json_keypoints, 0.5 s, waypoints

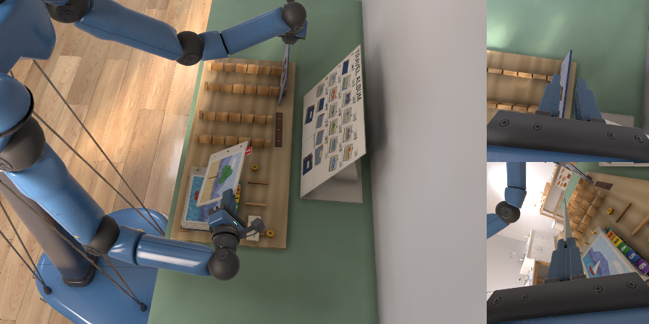R 484 -94 205, 0 98 -22, 59 -18 -79, 2. L 654 518 214, 2 53 -85, 100 -9 -3, 24. Base. Camera 545 -805 1399, -2 57 -82, 100 4 0
{"right": {"points": [484.1, -210.9, 231.4, 477.5, -91.9, 213.8, 490.4, -95.7, 196.5]}, "left": {"points": [650.8, 454.3, 315.4, 675.7, 516.2, 213.2, 631.5, 520.2, 214.5]}, "base": [0.0, 0.0, 0.000]}

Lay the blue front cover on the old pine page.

{"right": {"points": [475.0, -216.1, 117.8, 460.5, -96.5, 117.3, 461.5, -98.2, 97.4]}, "left": {"points": [668.0, 467.2, 307.6, 682.2, 531.9, 205.2, 638.2, 534.3, 210.2]}, "base": [0.1, 0.0, 0.000]}
